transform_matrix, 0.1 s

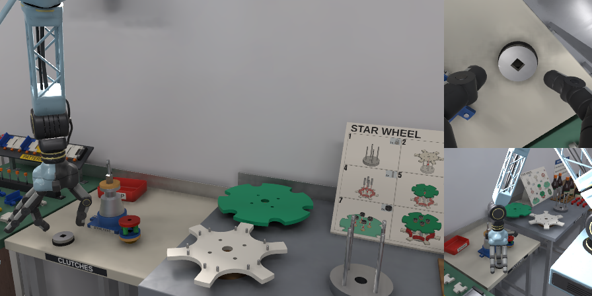R 533 101 61, 0 0 -100, -65 76 0, 66, tips 0 -49 176, 30 124 157, 0 41 178, -30 123 157. Base. Camera -260 -703 595, 88 37 -29, 39 -92 1
matrix: -0.756 -0.654 -0.004 0.533 -0.654 0.756 -0.002 0.101 0.005 0.001 -1.000 0.061; gripper: 0.066; thumb: 0.000 -0.049 0.176; index: 0.030 0.124 0.157; middle: 0.000 0.041 0.178; ring: -0.030 0.123 0.157
base: 0.000 0.000 0.000

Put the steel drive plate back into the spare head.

matrix: -0.756 -0.655 0.001 0.532 -0.655 0.756 -0.003 0.101 0.001 -0.003 -1.000 0.056; thumb: 0.000 -0.045 0.176; index: 0.030 0.125 0.157; middle: 0.000 0.043 0.178; ring: -0.030 0.125 0.156
